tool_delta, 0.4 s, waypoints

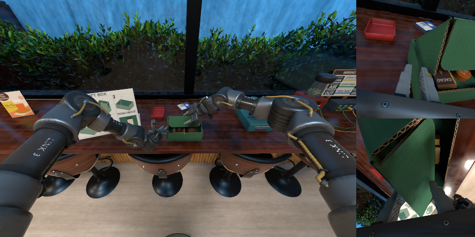R 49 489 579, -58 75 33, 3 42 -91, 50. L -91 554 558, 23 41 88, 97 -1 -25, 16. Base. Head 0 40. Camera 653, 0 64 77, 100 0 0

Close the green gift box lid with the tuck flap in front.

R513528517521499486503 L499500501501500500501 B500500500 E498500
